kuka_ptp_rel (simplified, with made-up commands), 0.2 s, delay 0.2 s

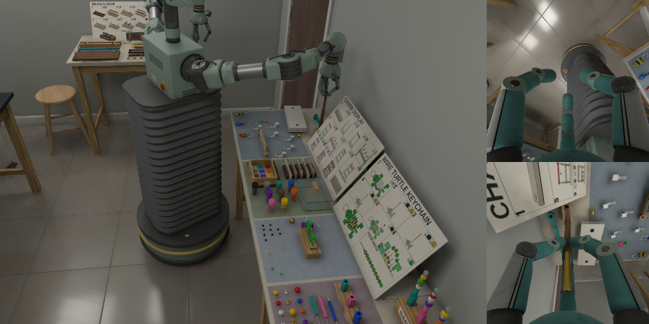R joints 110 50 -104 64 -119 118 36, 564 -447 1059, 0 0 -100, -46 89 0, 7, tips 0 -12 146, 10 6 146, -9 5 146. L joints 131 66 -102 127 -106 126 -22, 330 314 1119, 0 0 -100, 77 -64 0, 40, tips 0 28 147, 24 -14 146, -24 -14 146. Torso joints 358. Base. Camera -684 -1531 1867, 47 64 -61, 82 -57 3

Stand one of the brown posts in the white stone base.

R: PTP_REL {A1 0.13, A2 -0.22, A3 2.24, A4 7.92, A5 0.43, A6 0.33, A7 6.09}
R: GRIP(0.0)
L: PTP_REL {A1 0.00, A2 -0.03, A3 0.03, A4 0.02, A5 0.02, A6 0.00, A7 0.05}
L: GRIP(39.9)
